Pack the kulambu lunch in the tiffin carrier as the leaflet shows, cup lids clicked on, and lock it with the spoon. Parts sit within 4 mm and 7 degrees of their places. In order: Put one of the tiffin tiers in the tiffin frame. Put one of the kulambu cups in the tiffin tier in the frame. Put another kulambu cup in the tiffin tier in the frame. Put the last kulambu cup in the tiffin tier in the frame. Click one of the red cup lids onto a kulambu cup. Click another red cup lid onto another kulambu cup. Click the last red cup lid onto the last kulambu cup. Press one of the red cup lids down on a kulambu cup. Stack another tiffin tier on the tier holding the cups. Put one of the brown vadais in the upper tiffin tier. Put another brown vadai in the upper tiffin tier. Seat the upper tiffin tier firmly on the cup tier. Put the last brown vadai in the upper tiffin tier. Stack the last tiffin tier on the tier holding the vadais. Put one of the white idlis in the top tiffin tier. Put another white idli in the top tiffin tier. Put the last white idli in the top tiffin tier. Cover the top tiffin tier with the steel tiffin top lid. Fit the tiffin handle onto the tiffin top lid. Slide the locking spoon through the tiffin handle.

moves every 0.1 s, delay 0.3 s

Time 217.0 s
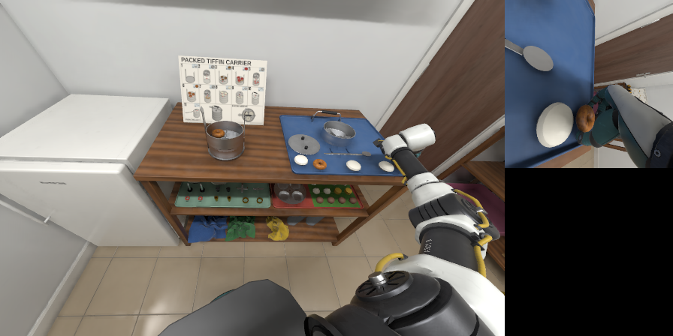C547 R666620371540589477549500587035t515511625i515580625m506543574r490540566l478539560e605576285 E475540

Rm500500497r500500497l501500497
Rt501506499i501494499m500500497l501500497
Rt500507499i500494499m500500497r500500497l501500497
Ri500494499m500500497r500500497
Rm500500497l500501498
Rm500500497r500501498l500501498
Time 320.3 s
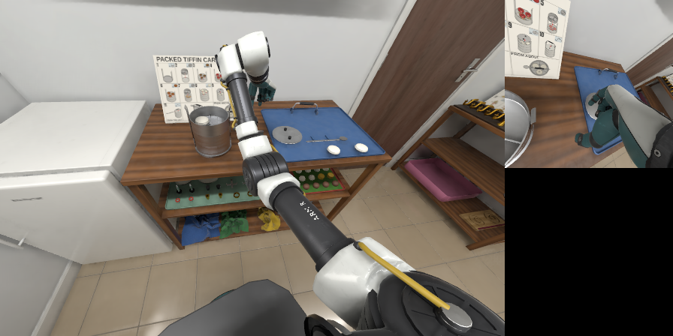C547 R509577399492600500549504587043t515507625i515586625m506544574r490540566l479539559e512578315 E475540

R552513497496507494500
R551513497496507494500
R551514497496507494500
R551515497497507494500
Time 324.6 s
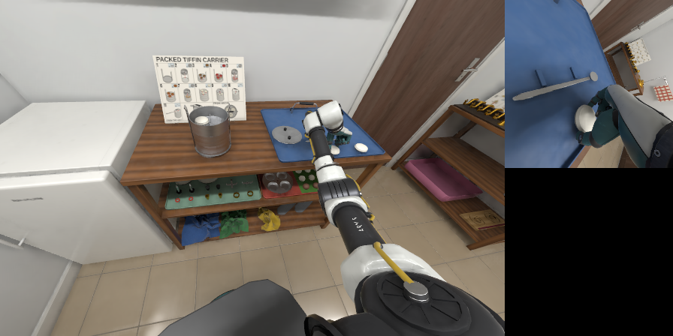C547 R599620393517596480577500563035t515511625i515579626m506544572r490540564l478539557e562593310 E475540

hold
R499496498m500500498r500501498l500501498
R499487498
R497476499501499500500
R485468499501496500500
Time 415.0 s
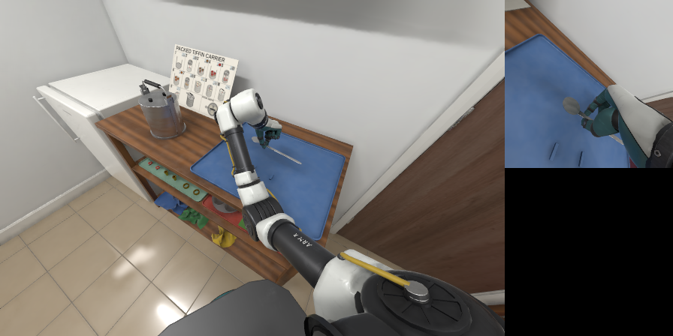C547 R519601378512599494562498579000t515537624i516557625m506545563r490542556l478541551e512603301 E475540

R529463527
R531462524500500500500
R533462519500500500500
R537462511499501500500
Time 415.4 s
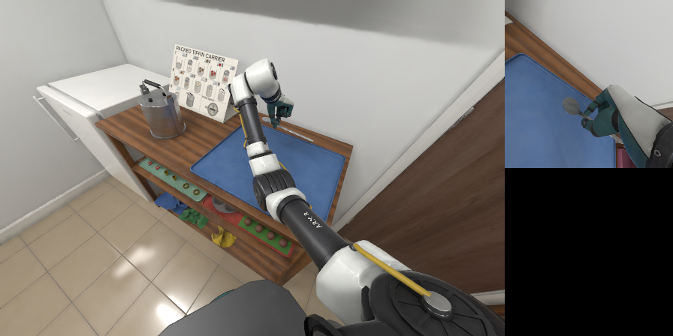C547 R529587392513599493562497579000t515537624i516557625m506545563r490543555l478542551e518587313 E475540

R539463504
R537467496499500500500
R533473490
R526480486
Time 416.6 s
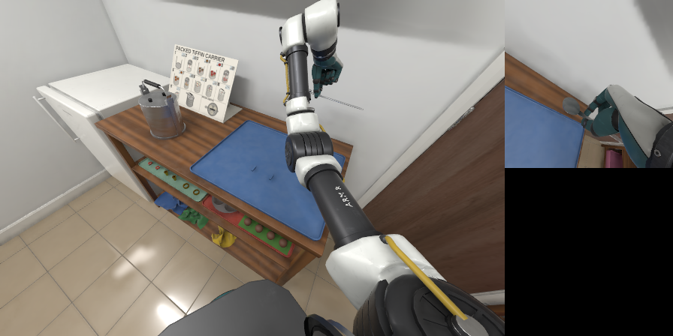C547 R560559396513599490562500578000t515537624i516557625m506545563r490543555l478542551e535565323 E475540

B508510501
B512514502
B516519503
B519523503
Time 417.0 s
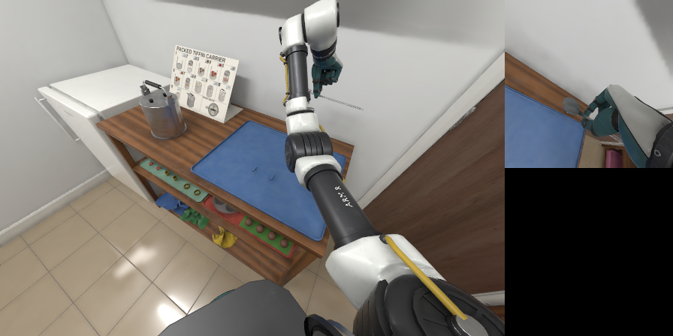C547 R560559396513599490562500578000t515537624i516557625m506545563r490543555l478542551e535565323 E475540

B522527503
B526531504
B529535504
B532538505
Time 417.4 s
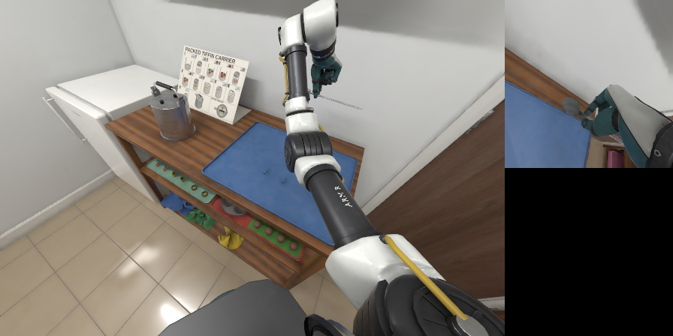C547 R560559396513599490562500578000t515537624i516557625m506545563r490543555l478542551e536565323 E475540

B535542506
B536544506
B539547506
B541549506
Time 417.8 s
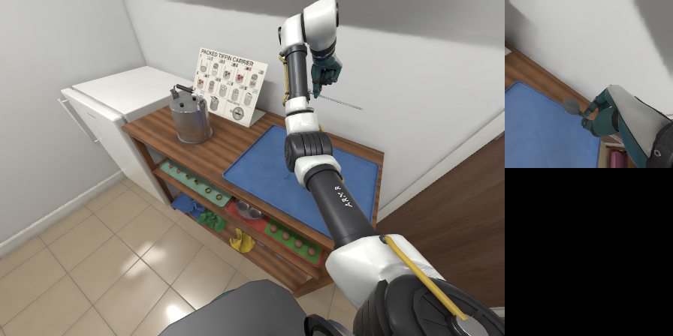C547 R560559396513599490562500578000t515537624i516557625m506545563r490543555l478542551e538565323 E475540

B543552506
B543553507
B545555507
B546555507
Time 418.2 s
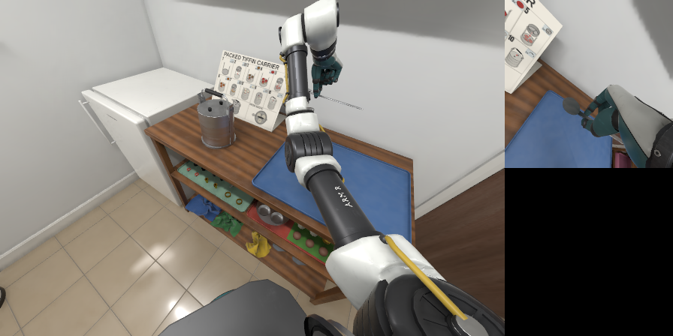C547 R560559396513599490562500578000t515537624i516557625m506545563r490543555l478542551e538565322 E475540

B548557507
B547557507
B547557507
B547557508
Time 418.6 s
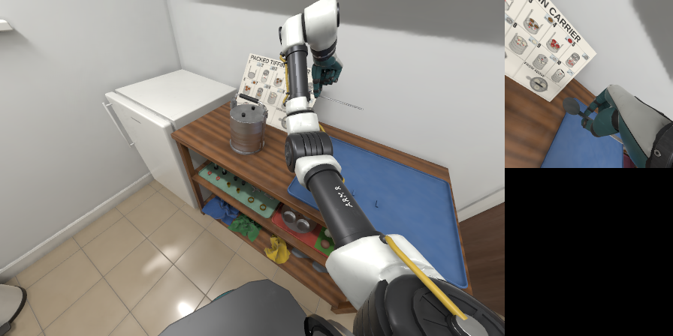C547 R560559396513599490562500578000t515537624i516557625m506545563r490543555l478542551e539565322 E475540

B546555507
B545555507
B544553507
B543552507
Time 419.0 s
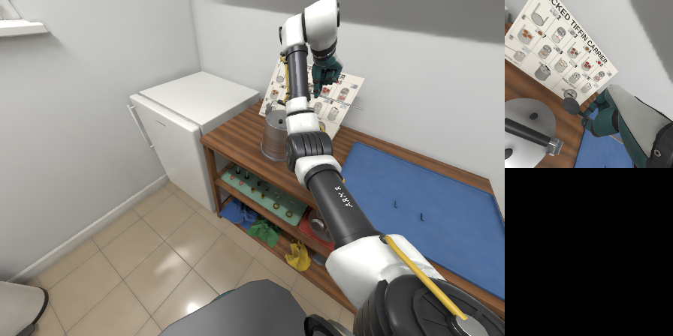C547 R560559396513599490562500578000t515537624i516557625m506545563r490543555l478542551e540565322 E475540

B542550506
B539548506
B537545506
B534541505
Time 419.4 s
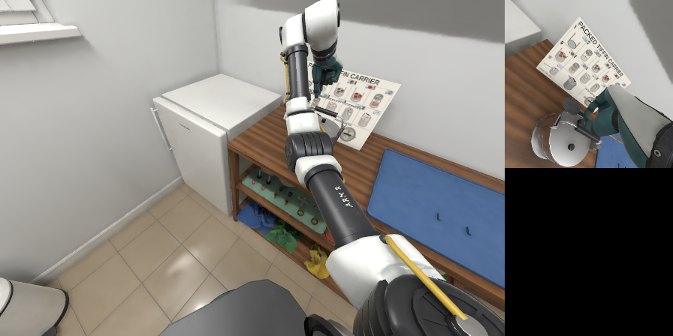C547 R560559396513599490562500578000t515537624i516557625m506545563r490543555l478542551e539565322 E475540

B532539505
B529536505
B526531504
B524527503
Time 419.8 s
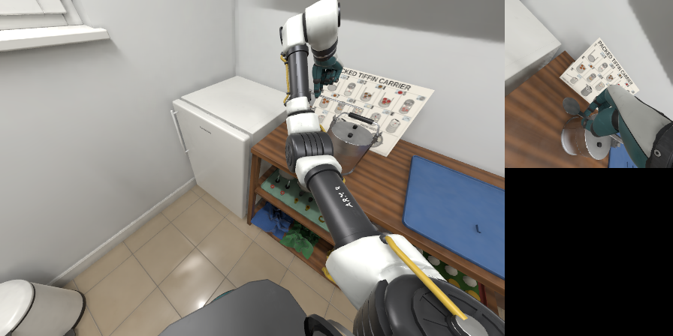C547 R561559396513599490562500578000t515537624i516557625m506545563r490543555l478542551e539565322 E475540

B520523503
Rt503511497i502488496 B516520502
B513516502
B509511502
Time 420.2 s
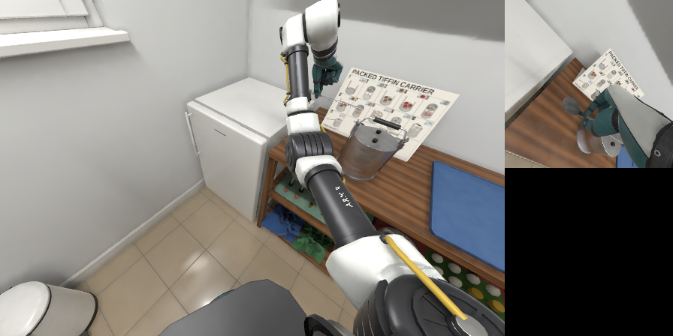C547 R561559396513599490562500578000t515537624i516557625m506545563r490543555l478542551e538565323 E475540

B505507501
hold
hold
hold
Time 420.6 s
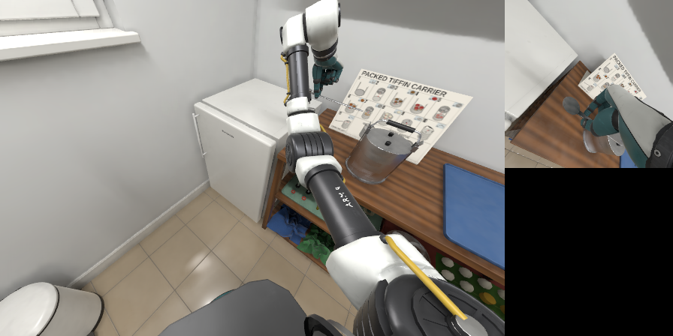C547 R561559395513599490562499578000t516537625i517557626m506545563r490543555l478542551e537565323 E475540

hold
hold
R504502504
R512508510
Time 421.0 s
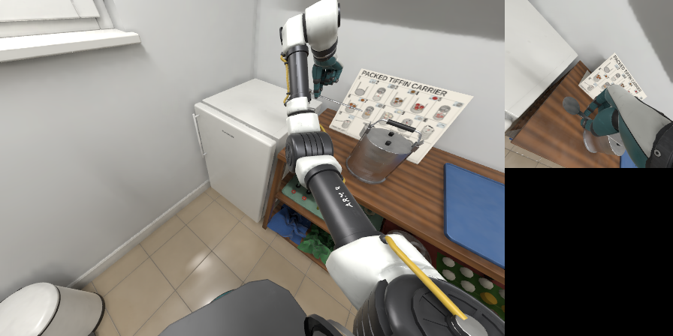C547 R560559396513599490562500578000t516537625i517557626m506545563r490543555l478542551e535566323 E475540

R520520517
R523529521500500499500
R522534521
R519532518
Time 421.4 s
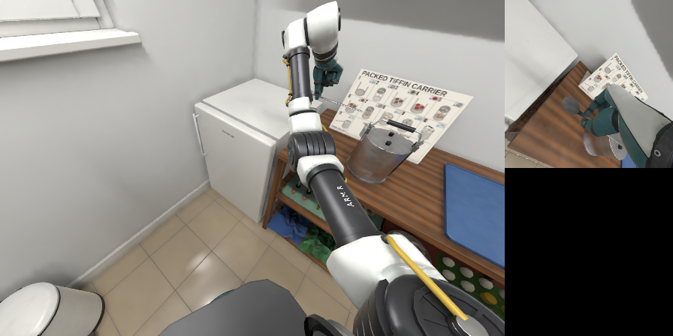C547 R564562399513599490562500578000t516537625i517557626m506545563r490543555l478542551e537565324 E475540

R515527514500500500500
R510518509t501512496
R505508503
hold
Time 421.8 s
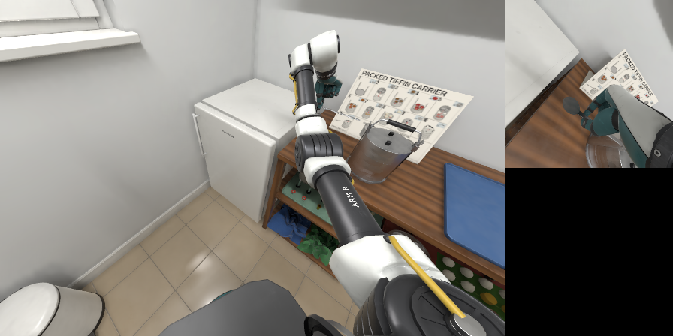C547 R572577408513598489562500578000t516537625i517557626m506545563r490543555l478542551e542566323 E475540

hold
hold
hold
hold
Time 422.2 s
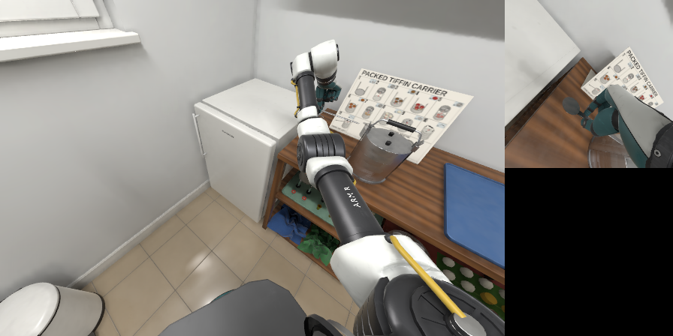C547 R575580410513598489562500578000t515537625i517557626m506545563r490543555l478542551e543566323 E475540

hold
hold
R500498498
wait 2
R499498498
R500498498
R502497495500501500500
R506497492500502500500
R509497491500503500500
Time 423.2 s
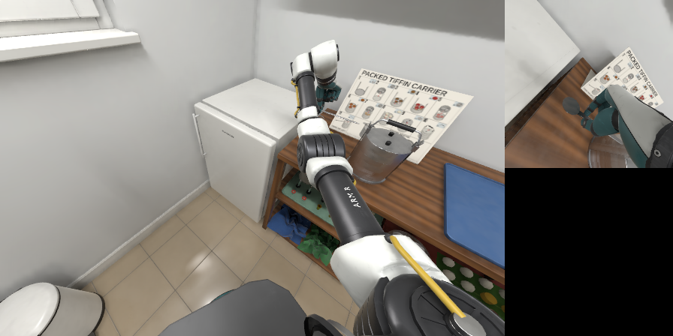C547 R575581410513599489562500578000t515537625i517557626m506545563r490543555l478542551e543566323 E475540

R510498490500503500500
R508497491
R506498493
hold
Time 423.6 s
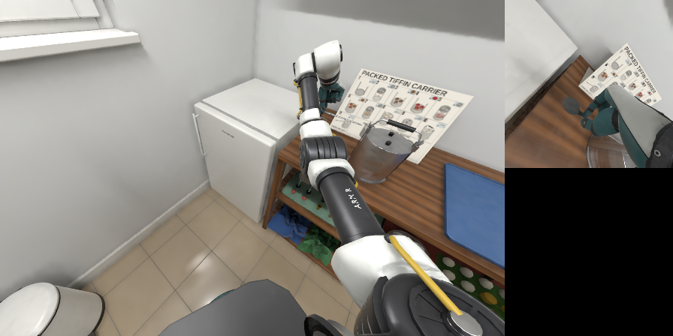C547 R577580408513599489564500577000t515537625i517557626m506545563r490543555l478542551e545567323 E475540

R500498497
hold
hold
hold
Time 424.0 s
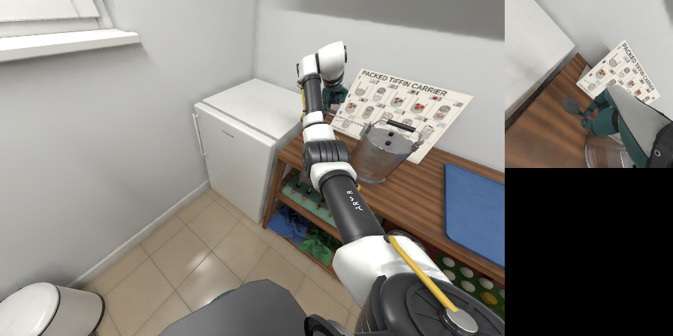C547 R580580406513599489565500576000t515537625i517557626m506545563r490543555l478542551e547570322 E475540

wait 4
R501498497
R503497496500501500500
R504497495
R503497495
R502498496
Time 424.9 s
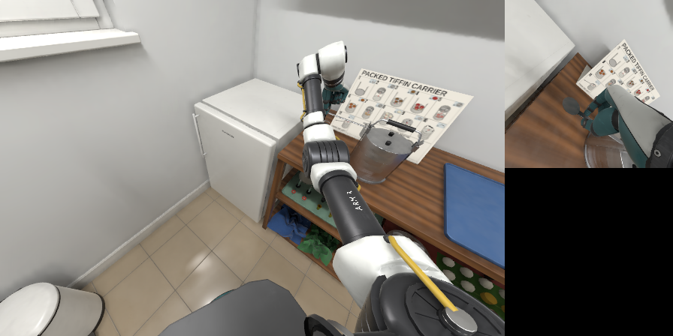C547 R580580405513599489565500576000t515537625i517557626m506545563r490543555l478542551e547570322 E475540

hold
hold
hold
hold
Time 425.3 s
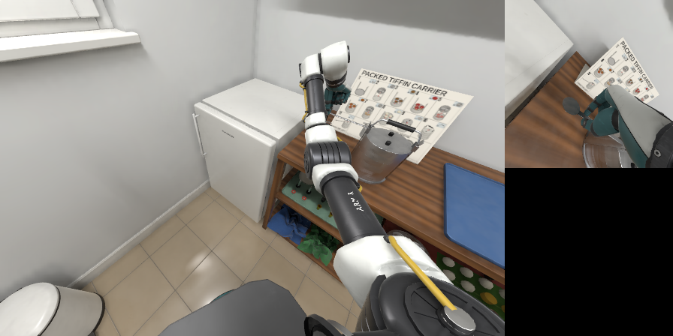C547 R581580404513599488566500575000t515537625i517557626m506545563r490543555l478542551e548571322 E475540

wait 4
R504498494
R511498489
R518498484
R522498480
R524498478
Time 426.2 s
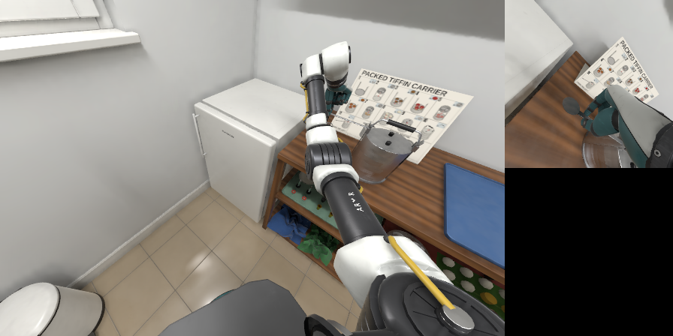C547 R583580403513598488566500575000t515537625i517557626m506545563r490543555l478542551e549571322 E475540

R524498479
R522498480
R520498482
R518497483
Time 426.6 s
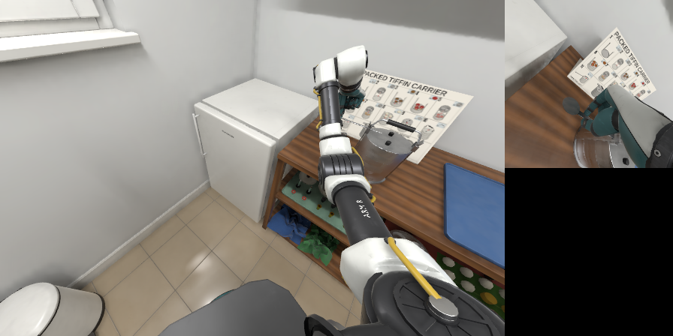C547 R592580396513598489566500575000t515537625i517557626m506545563r490543555l478542551e559577318 E475540

R517497484
R515498486
R514498488
R511498489
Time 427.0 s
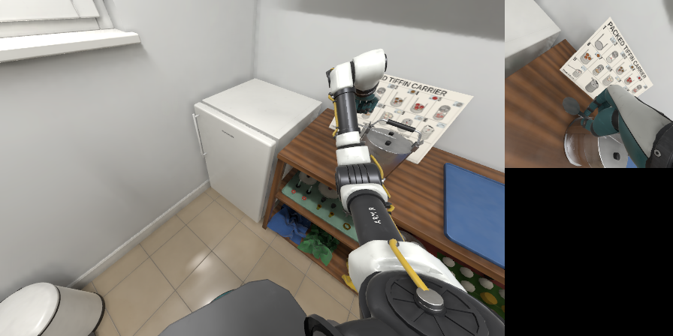C547 R600580389513598489566500575000t515537625i517557626m506545563r490543555l478542551e570581313 E475540

R509498491499500499500
R505500494496500495500
R501502498493500491500
R497503500491500488500
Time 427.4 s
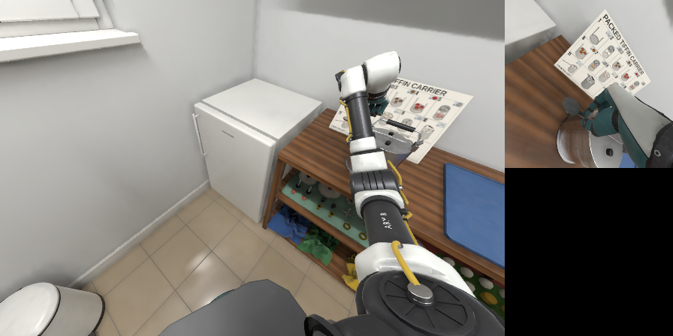C547 R606580384513598488566500575000t515537625i517557626m506545563r490543555l478542551e579581308 E475540

R496503500491500488500
R497501499494500492500
hold
hold
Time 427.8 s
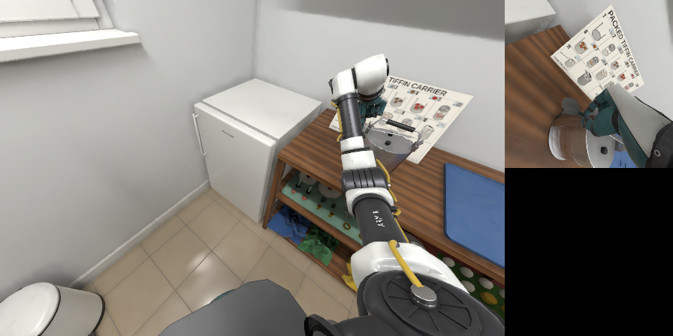C547 R607582384526594478566499575000t515537625i517557626m506545563r490543555l478542551e574582310 E475540

hold
Rt501508497i501491496
Rt500503499i500497499
Rt500499500i500501500
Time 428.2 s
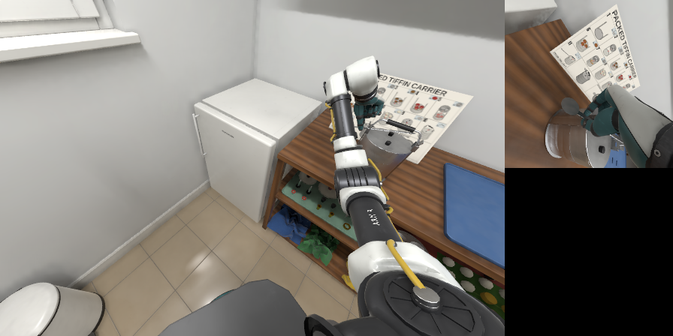C547 R607582383530592475566499575000t515537625i517557626m506545563r490543555l478542551e570583312 E475540

Rt500497500i500504500
Rt500495500i500505500
Rt500495500i499505500m500499505r500499504l500498503
Rt500497500i499503500m500499504l500499503
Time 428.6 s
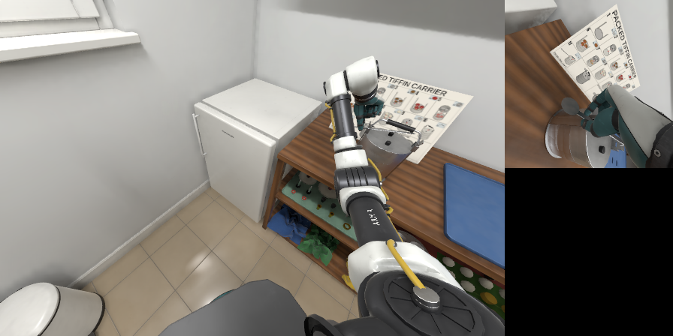C547 R607582383530592475566499575001t515535625i516558626m506545563r490543555l478542551e570583312 E475540

Rt500499500m500499508r500498507l501498506
Rt500501500m500500505r500499504l501499503
Rl501498504
Rm500500502r500500502l501499503
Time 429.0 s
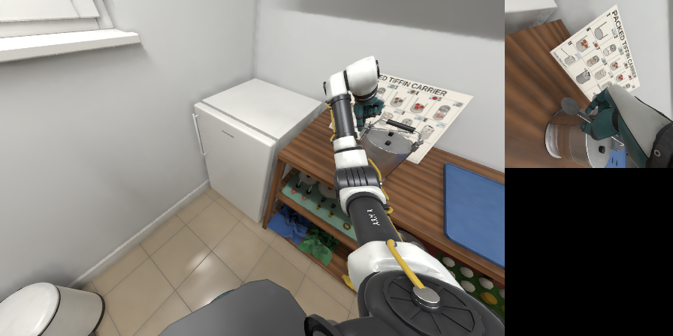C547 R607582383530592475566499575008t515530625i516563625m506544567r490541559l478541553e570583312 E475540

Rm500500502
Rm500500502r500500502
R499497499t500494500i499505500m500500502r500500502l500500501
R496493501499499499500t500488500i499511500m500500502
R492490504498498498500
R488492507495495496500r500500501
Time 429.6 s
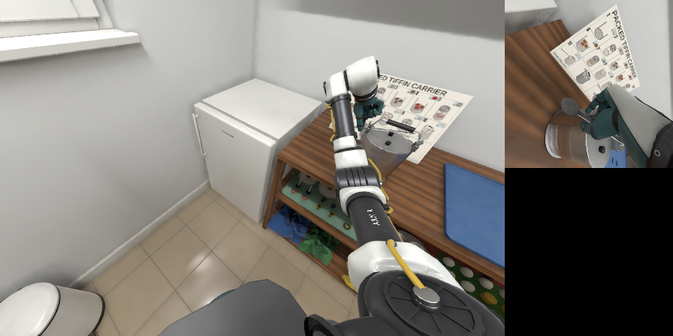C547 R607582384530592475566499575007t515531625i516563625m506544572r490540564l479539559e570583312 E475540

R486496509492491492500i500502500
R485498509491489490500
R485498509491489490500
R485498509490489491500
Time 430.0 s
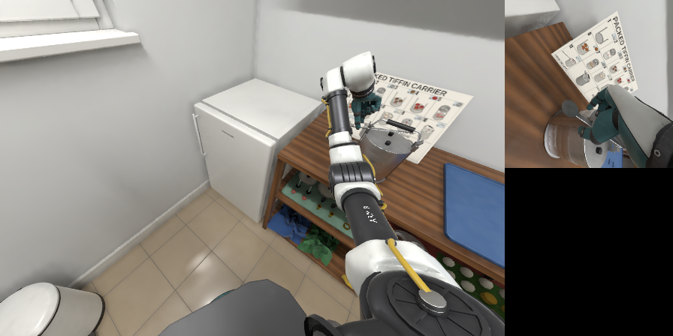C547 R604580386533590473563500577023t515520625i515574625m506544574r490540566l479539559e565581315 E475540

R486499508491490491500
R491499504495494494500
hold
hold
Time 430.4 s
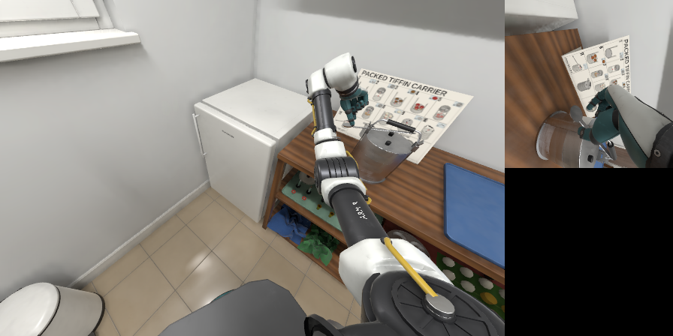C547 R599579390550580467550504586024t515519625i515574625m506544574r490540566l479539559e556580318 E475540

R500498498500500500500
hold
hold
R500503498
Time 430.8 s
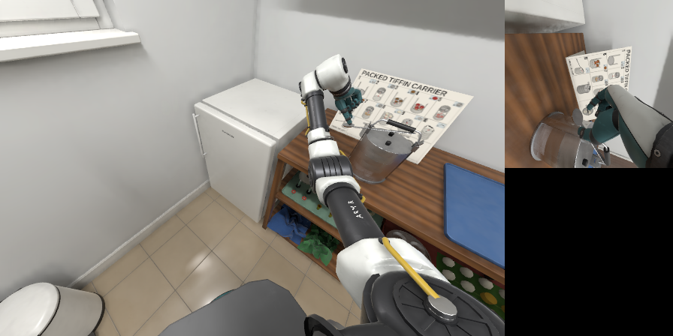C547 R597579391556576466546506589024t515519625i515574625m506544574r490540566l479539559e553580318 E475540

R500508498500501500500
R501509497
R501507497500501500500
R501505497
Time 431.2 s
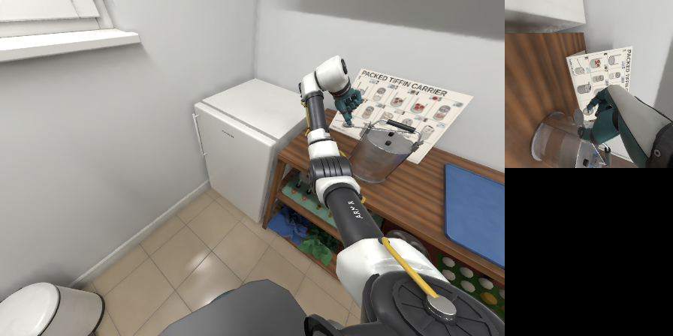C547 R597581391556576466546506589024t515519625i515574625m506544574r490540566l479539559e553580318 E475540

R501503497
hold
hold
hold
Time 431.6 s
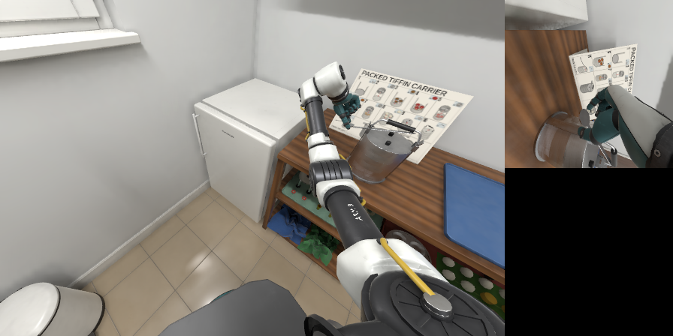C547 R598585391555576465547506588024t515519625i515574625m506544574r490540566l479539559e554582317 E475540

Rt500507500i500495500
hold
Rt500507500i500495500
Rt500506500i500495500
Rt500503499i500497499
Rt501506498i501493498m500500497r500500498l500501498
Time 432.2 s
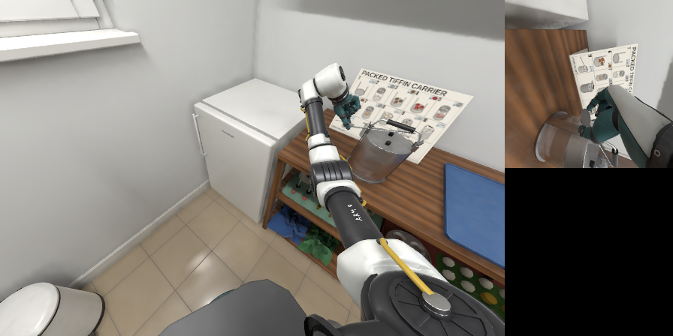C547 R598585391555576465547506588018t515524625i515571625m506544574r490540566l479539559e554583317 E475540

Rr500500497l501500497
Rt501507498i501493499m500500497l501500497
Rm500500497r500500497l501501497
Rt500507499m500500497r500500497l500501498
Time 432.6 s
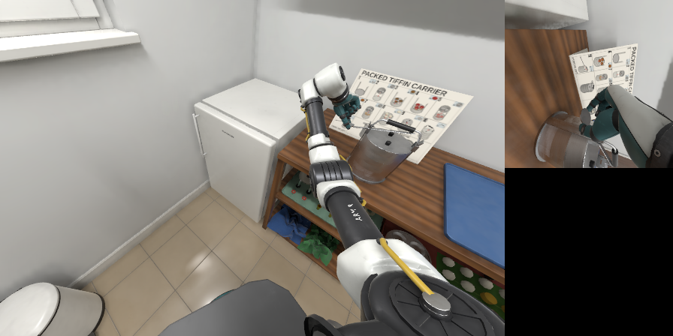C547 R598585391555576465547506588015t515526625i515569625m506544574r490540566l478539559e554583317 E475540

hold
R500496498502500502500m500500497r500501498l500501498
R500493498505500506500
R501490497508499509500
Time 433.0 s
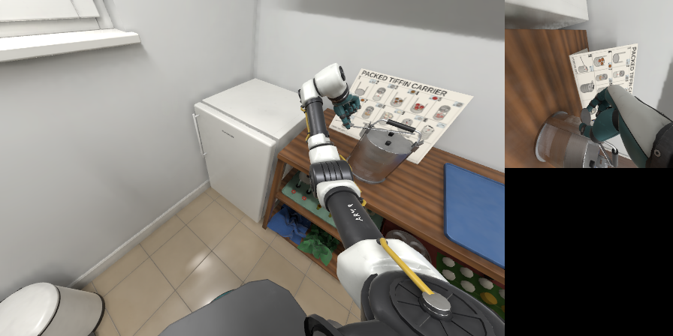C547 R598585391555576465547506588015t515526624i515569625m507544569r490540562l479540555e554583317 E475540

R501488497509499511500
R501489497508500511500
R500490497507500509500
R500493498505500506500
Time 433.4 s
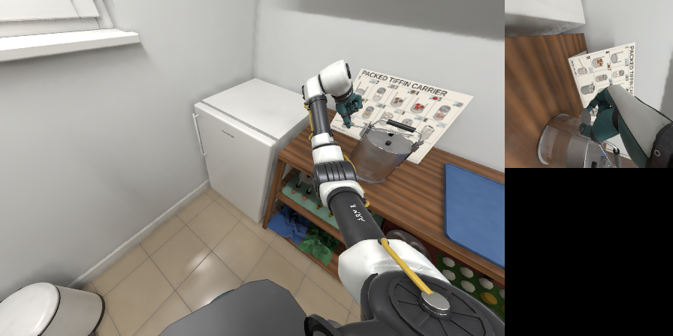C547 R598583391550581470546504588015t515526625i515569625m507544567r490541560l479541554e557583316 E475540

hold
hold
hold
hold
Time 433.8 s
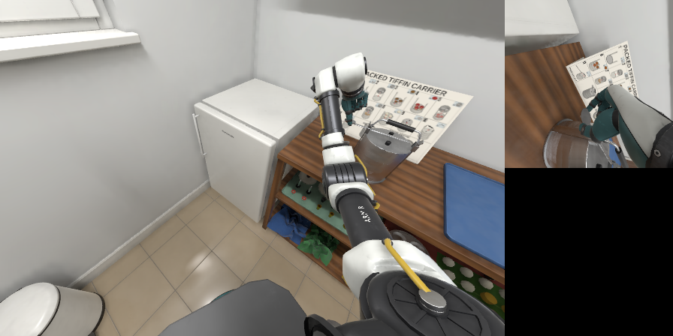C547 R598580391539590479546501589015t515526625i515569625m507544567r490541560l479541553e563582315 E475540

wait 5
R502497496501500501500
R504496495
R505497494501500501500
R503498495
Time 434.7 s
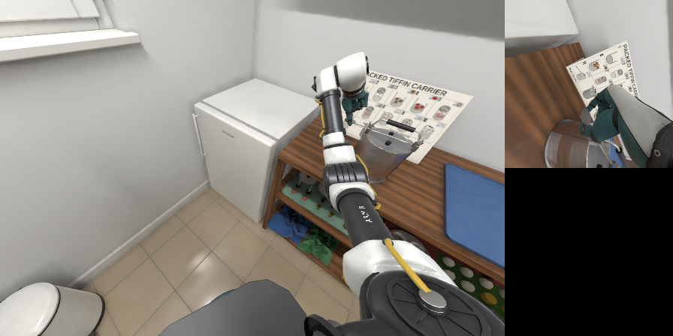C547 R598580391538590479546501589015t515526625i515569625m507544567r490541560l479541553e563582315 E475540

R502498496
hold
hold
hold
